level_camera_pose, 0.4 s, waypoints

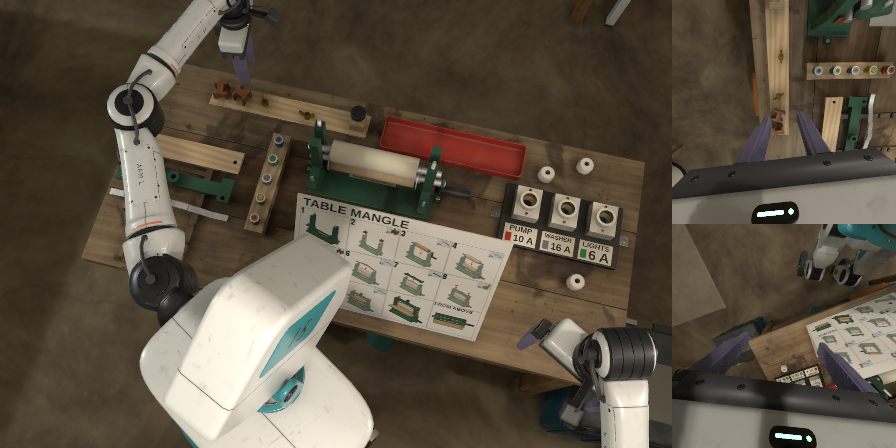R 327 1064 99, 0 100 0, -71 0 70, 128. L -233 1260 787, -1 100 -6, -12 -6 -99, 48. Base. Camera 2214, -3 95 31, 100 3 0
R582766275500600500429500570128 L442815447499600494488494401048 B500500500

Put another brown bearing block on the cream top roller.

L419837455500600500492500400045
